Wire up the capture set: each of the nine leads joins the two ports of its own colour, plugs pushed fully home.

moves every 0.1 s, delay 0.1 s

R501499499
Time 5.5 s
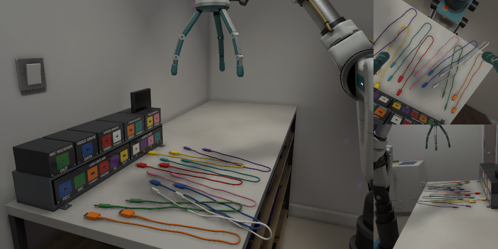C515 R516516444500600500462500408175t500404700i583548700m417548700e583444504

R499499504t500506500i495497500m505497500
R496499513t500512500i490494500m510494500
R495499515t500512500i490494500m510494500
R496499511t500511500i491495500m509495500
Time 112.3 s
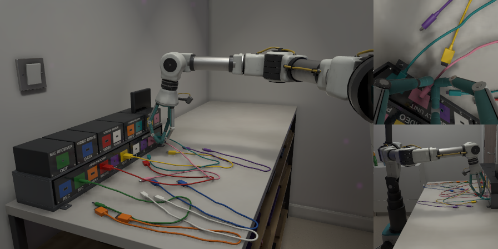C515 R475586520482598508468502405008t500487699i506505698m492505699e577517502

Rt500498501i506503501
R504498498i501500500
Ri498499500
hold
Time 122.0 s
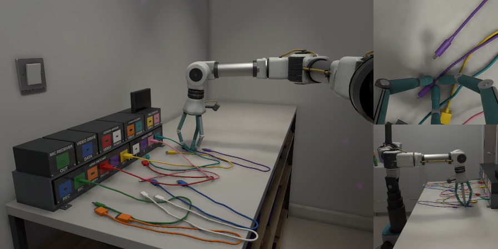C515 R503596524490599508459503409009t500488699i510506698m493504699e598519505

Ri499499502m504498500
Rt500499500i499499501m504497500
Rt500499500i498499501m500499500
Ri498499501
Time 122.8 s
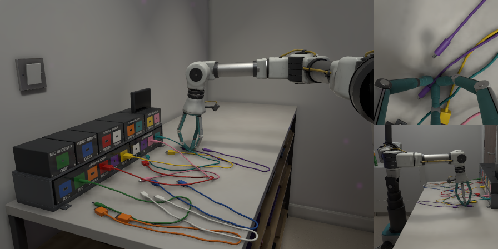C515 R503596524490599508459503409004t500488699i506503698m494503699e598519505

Ri498499501
hold
Ri498499501
hold
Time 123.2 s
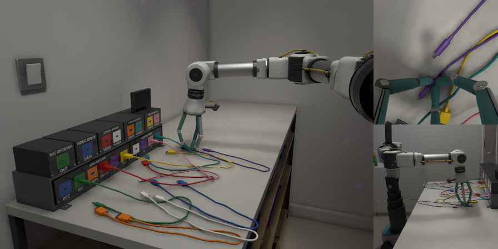C515 R503596524490599508459503409004t500488699i505503698m494503699e598519505

Ri498499501
Ri497498501
hold
hold
Ri497498501
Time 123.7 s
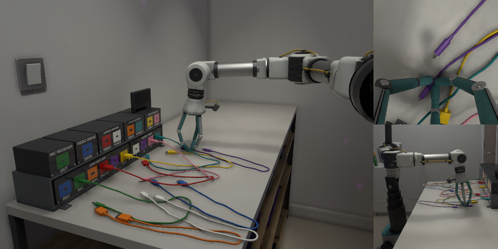C515 R503596524490599508459503409003t500487699i503502699m493503699e598519505

Ri497498501
hold
Ri496498501
Ri499500500m502500500
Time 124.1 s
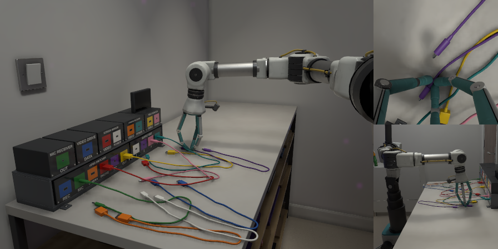C515 R503596524490599508459503409003t500487700i503501699m493503700e598519505

Rt500508497i491495496m511495496
Rt500516494i482490491m520490491
Rt500520492i476487487m526486487
Ri477487488
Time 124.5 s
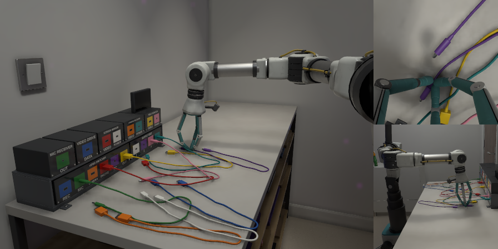C515 R503596524490599508459503409000t500489698i502501698m495502699e598519505

hold
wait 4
R502499500
R502490500
R501481499
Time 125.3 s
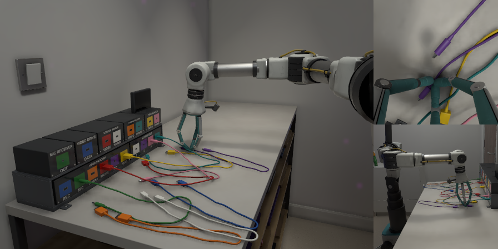C515 R503596524491599507459503409000t500489698i502501698m495502699e598519505

R499473497t500515495i480489491m520490491
R494467491501499501500t500510497i487493495m513494495
R487466485501497502500t500508498i490494496m511495496
R476471476501495503500m511495496
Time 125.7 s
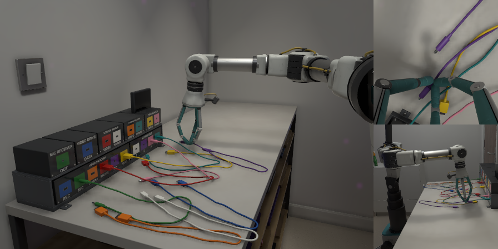C515 R501586523489599508460503408000t500489699i502501699m494502699e597516505

R466479469501494504500
R458490465501493504500e470494496
R455497466502493504500
R458503470501494504500
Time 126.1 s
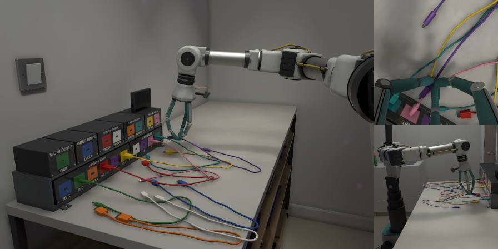C515 R488581512484598508467503406001t500489699i502501699m494503699e588514504

R463509476501496504500
R472513485
R482514492
R491509497
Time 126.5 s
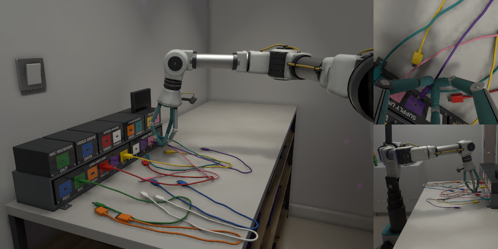C515 R477585506481598508470502405001t500489699i502501699m494503699e581515503

hold
hold
hold
hold
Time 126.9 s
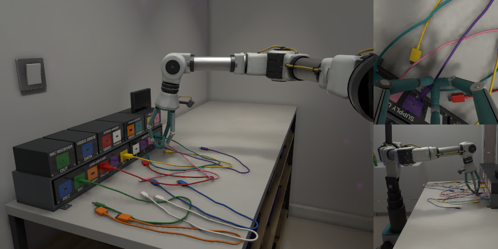C515 R476587506481598508470502405001t500489699i502501699m494503699e579516502

hold
hold
R496498500
R492498502500501500500
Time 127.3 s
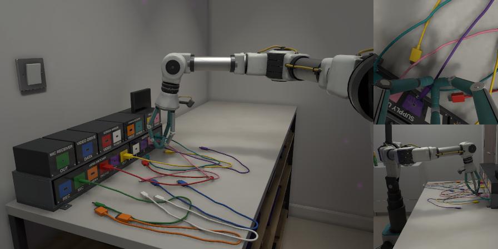C515 R475587506481598508470502405001t500489699i502501699m494503699e579516502

R490498503
R491498503
R493498502
R494498501
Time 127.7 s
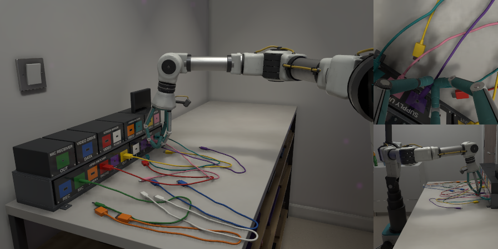C515 R472587508481598508469502405001t500489699i502501699m494503699e576516501

R495499500
R496499500
R497498500
R497498501
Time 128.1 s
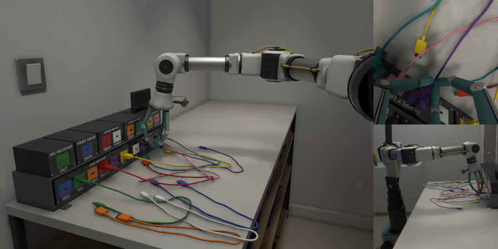C515 R471587508481598508469502405001t500489699i502501699m494503699e574516501

R497498501t500509497i488493495m513493495
R497498501t500511496i486492493m515492493
R497498500t500513495i484490492m517491492
Rt500515495i481489491m520489491
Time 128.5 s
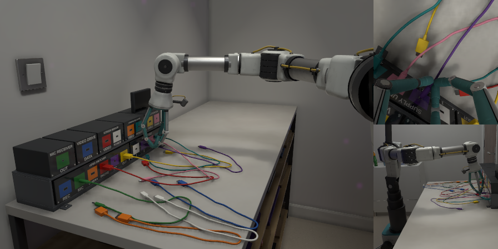C515 R470587509481598508469502405000t500489699i502501699m494503699e573516500

Rt500516493i479488489m522488489
Rt500518493i477486488m524487488
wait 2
R496498500
R495498500501501501500
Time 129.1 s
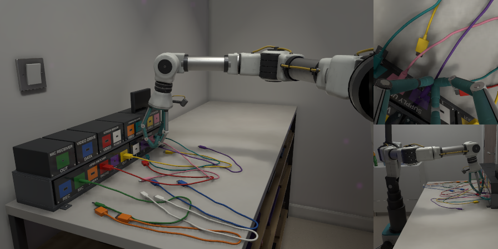C515 R470587509481598508469502405000t500489699i502501699m495502699e573516500

hold
hold
hold
hold
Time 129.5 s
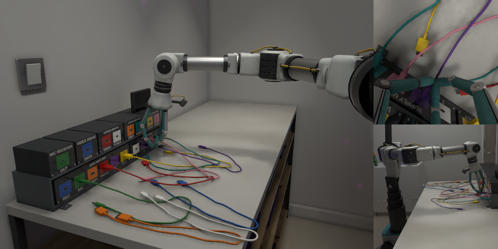C515 R470587509481598509468502405000t500489699i502501699m495502699e572516500

R498498499i477487488m523487488
R499498499t500512495i485491492m516491492
R500498499t500502499i500500498m502499498
R500498499500500500500t500496501i510506501m492505501
R501498498t500494501i513507501m491506500
Rt500494501i513507502m492504501
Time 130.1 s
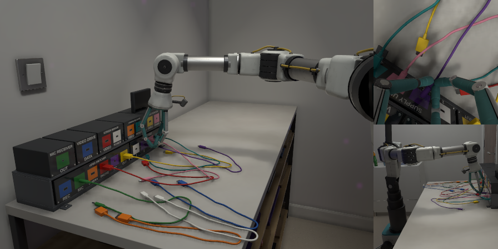C515 R469586509481598509468502405008t500487699i507504698m491505699e573516500

R503498497t500497501i506503501m497502501
R503498498t500500501i501500500
R503499498t500501500i498499500m501500500
hold
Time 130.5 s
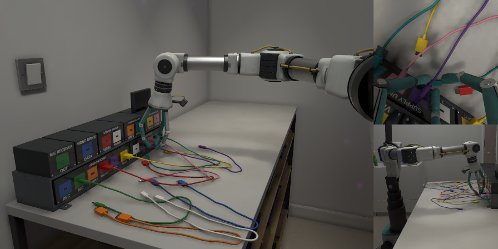C515 R470586508481598509468502405021t500483700i515509700m486508700e573516501

hold
hold
R500500500502495502500
R500502500504490504500
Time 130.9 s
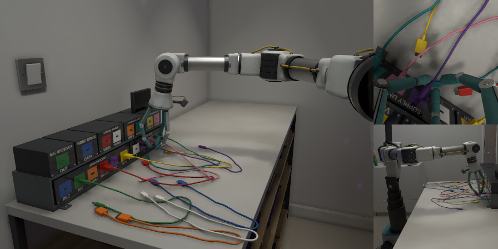C515 R470587509481598509470503405019t500484700i514508700m487508700e574516501

R501504501506487505500
R501505501506487505500
R501503500504490503500
hold
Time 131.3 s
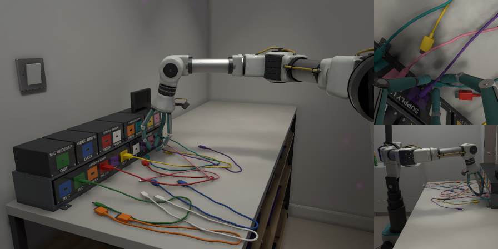C515 R470588509474596512483507402019t500484700i514508700m487508700e578517502

R501499499501498501500
Rt500503500i497498500m503498500
Rt500505500i496497500m504497500
Rt500505500i495497500m504497500
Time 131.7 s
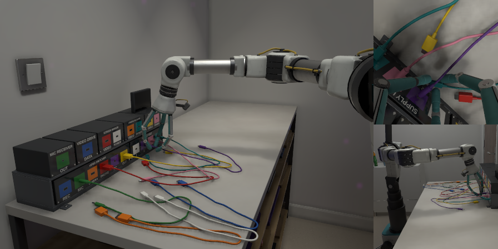C515 R470589510473596512485508401014t500487700i512507700m489507700e579517502

Rt500505500i495497500m505497500
Rt500505500i495497500m505497500
Rt500501500i495497500m505497500
Rt500499499i494496499m501499499
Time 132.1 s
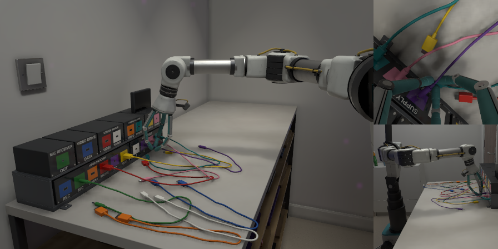C515 R470589510473596512485508401005t500490700i508505700m493504700e579517502

Rt500499499i494496499
Ri494496499
Ri494496499
Ri497498499
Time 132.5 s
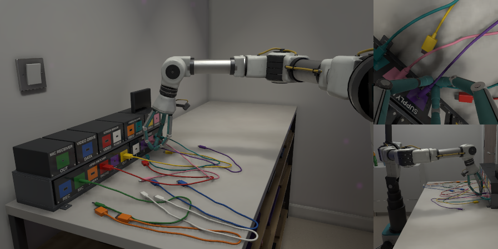C515 R470589510473596512485508401003t500488700i503502701m493504699e579517502

Rt500509497i488493494m511494496
Rt500514495i482490491m517490493
Rm517491493
hold
Rt500514495i480489490m519490491
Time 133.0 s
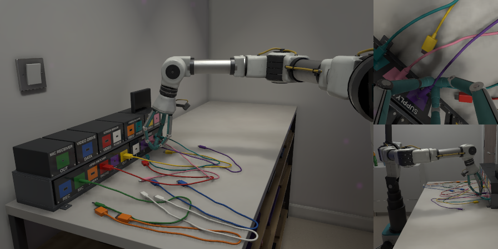C515 R470589510473596512485508401000t500491698i502500699m495503699e579517502

R499498499t500517493i476487487m522488489
Rt500518492i475486486m524487487
Rm524487488
Rt500519492i472485484m527485486
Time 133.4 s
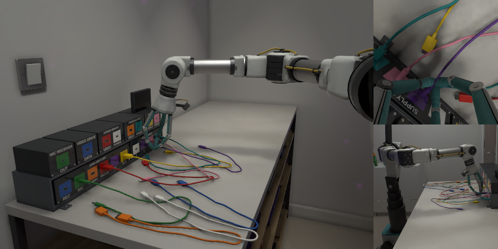C515 R470589510473596512485508401000t500493697i502500699m495503698e579517502

R499498498500500499500t500522490i468483481m530483483
R498497498499501497500t500524489i465481479m533481481
R497495498497503494500
R496495499497503493500t500494502i500501500m502499501
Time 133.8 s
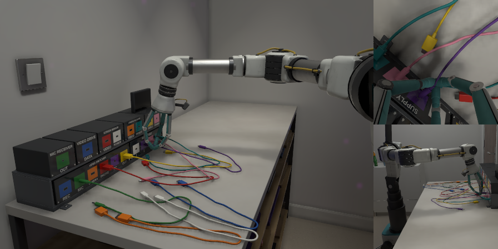C515 R470588510475596511484507402000t500494697i502501699m496503698e578517502

R496495499497503493500
R496496499
Ri498501500m505497500
R501498499500501499500t500499501
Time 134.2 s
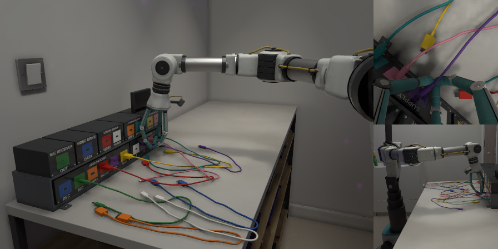C515 R468587509483598509482505402003t500488699i505501700m495503700e571516500

Rm506496499
Rt500508498i487494495m512493494
Rt500516494i478489489m521488489
Rt500514495i479491491m519489490
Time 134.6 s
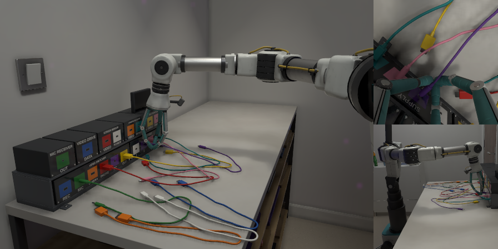C515 R469587509483598509481505402000t500490699i505499700m497501700e571516500

Ri480492491
R500498499
R498498499i479492491m519489491
R497498500500501500500t500512495i478491490m520489490
R496498500m521488490
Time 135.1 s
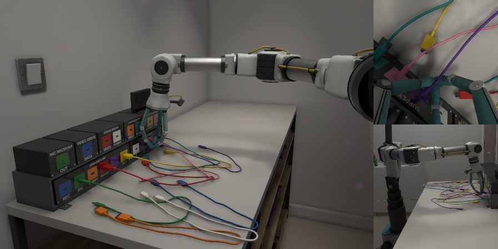C515 R468587510483598509481505402000t500491698i505499700m498501700e570516499

R495498500t500515494i474489487m524486487
R494498500500501501500t500517493i471487485m527484485
R494498500t500520492i467485482m530482482
R493498501501501501500t500522491i464483480m533481480
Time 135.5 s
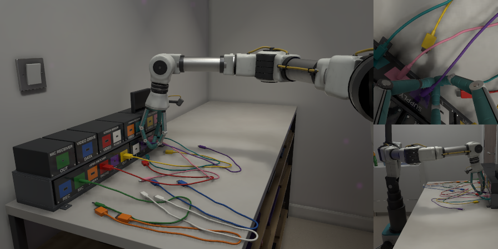C515 R468588510484598509480505402000t500493697i505499700m498501700e569516499

R495498500501501500500t500524489i461482477m536480477
R497498500t500516494i471487485m526485485
R498498500500501500500t500508498i480493492m517490492
Rt500507498i479493491m516489491
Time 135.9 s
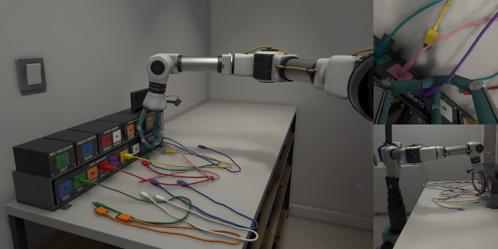C515 R466587511483598510479506402000t500494697i506498700m499502700e567516498

Rt500511496i475491489m520487489
Rt500514494i472489486m523484486
Rt500517493i468487484m526482484
Rt500519492i465485481m529481482
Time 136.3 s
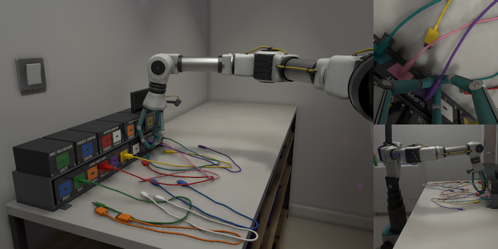C515 R465587511482598510479506402000t500494697i506498700m501503700e568516498

Rt500522490i461483477m532478478
Ri462485478m529478480
Rt500516493i467489483m519481486
R501498498t500500502i483504496m499490499
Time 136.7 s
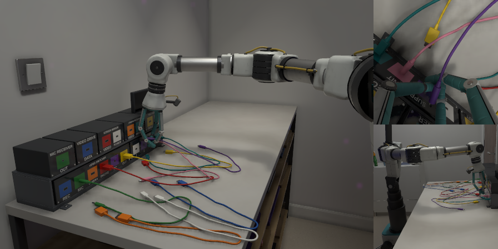C515 R465587511483598509478505403021t500508690i494482691m524498688e567516498

Rt500494505i491509501m492493504
Rt500495504i492505500m495496503
R502498498t500495503i493506499m492495503
R505498497t500491504i501511502m483499505
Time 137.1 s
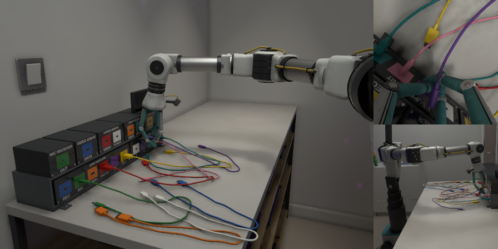C515 R465587511483598509478505403018t500507693i496483694m522499691e567516498

R508499495t500486505i510517504m474505507
R512500494t500485506i512518505m472506508
R514501493m478507507
R516503493
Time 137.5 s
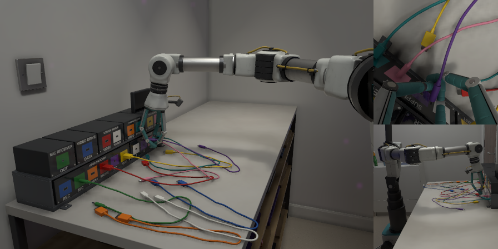C515 R468588509483598509478506403004t500500697i507487696m510505694e570516499

R516504492
R517505492i498505500m493498502
R516505491i498504500e514500505
R515506492
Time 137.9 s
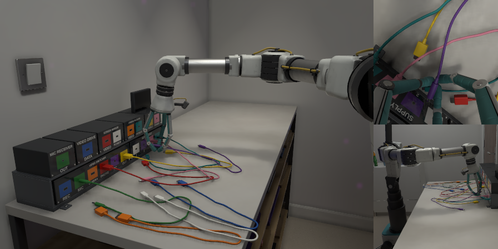C515 R474590507483598510478506403004t500491700i508502700m493505700e576517501

R512505493
R510503494
R508502496
hold
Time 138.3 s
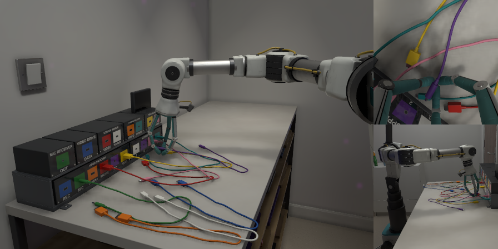C515 R477592505483598509478506403004t500491700i507504700m493505700e579517502

hold
hold
hold
R501501496500497500500
